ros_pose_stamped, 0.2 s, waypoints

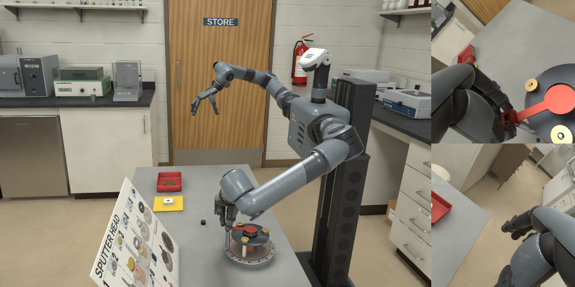R 521 -272 290, 0 -1 -100, 100 0 0, 96, tips 17 -13 122, 29 106 123, 6 107 125, -18 107 121. L 503 467 112, 7 -4 -100, -6 100 -5, 11, tips 16 -29 124, 25 -59 125, 6 -55 125, -14 -43 56. Base. Camera 636 1342 681, -10 -94 -33, -99 10 2
right_pose: {position: {x: 0.5205, y: -0.2725, z: 0.2901}, orientation: {x: 0.707, y: 0.708, z: -0.001, w: 0.004}}
right_gripper: {position: 0.0960}
right_thumb: {thumb_x: 0.0168, thumb_y: -0.0127, thumb_z: 0.1219}
right_index: {index_x: 0.0291, index_y: 0.1060, index_z: 0.1235}
right_middle: {middle_x: 0.0056, middle_y: 0.1070, middle_z: 0.1246}
right_ring: {ring_x: -0.0180, ring_y: 0.1068, ring_z: 0.1211}
left_pose: {position: {x: 0.5027, y: 0.4674, z: 0.1124}, orientation: {x: -0.032, y: 0.999, z: -0.022, w: 0.035}}
left_gripper: {position: 0.0112}
left_thumb: {thumb_x: 0.0160, thumb_y: -0.0292, thumb_z: 0.1239}
left_index: {index_x: 0.0245, index_y: -0.0589, index_z: 0.1254}
left_middle: {middle_x: 0.0056, middle_y: -0.0548, middle_z: 0.1246}
left_ring: {ring_x: -0.0136, ring_y: -0.0431, ring_z: 0.0564}
base: {forward: 0.0000, left: 0.0000, turn_left: 0.000}

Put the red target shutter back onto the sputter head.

right_pose: {position: {x: 0.5208, y: -0.2722, z: 0.2899}, orientation: {x: 0.707, y: 0.708, z: -0.001, w: 0.004}}
left_pose: {position: {x: 0.5041, y: 0.4656, z: 0.1103}, orientation: {x: -0.032, y: 0.999, z: -0.022, w: 0.034}}
left_gripper: {position: 0.0000}
left_thumb: {thumb_x: 0.0194, thumb_y: -0.0450, thumb_z: 0.1196}
left_index: {index_x: 0.0235, index_y: -0.0443, index_z: 0.1200}
left_middle: {middle_x: 0.0056, middle_y: -0.0537, middle_z: 0.1241}
left_ring: {ring_x: -0.0135, ring_y: -0.0427, ring_z: 0.0564}
